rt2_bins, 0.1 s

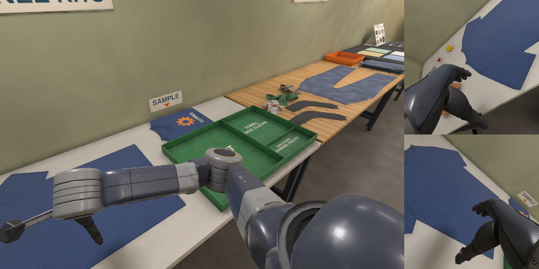R 493 -14 211, 0 0 -100, 100 0 0, 96, tips 15 -12 123, 21 106 124, 4 106 125, -13 107 122, -28 104 102. L 371 323 197, 0 0 -100, -100 0 0, 96, tips 15 12 123, 21 -106 124, 4 -106 125, -13 -107 122, -28 -104 102. Base. Head -38 35. Camera 103 -57 673, 64 -50 -58, -62 -79 0

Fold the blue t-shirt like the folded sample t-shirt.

0 128 128 128 128 128 128 0 128 128 128 128 128 128 128 128 128 128 128 128 128 128 128 128 128 128 128 128 128 0 128 128 128 128 128 128 128 128 128 128 128 128 128 128 128 131 119 129 128 128
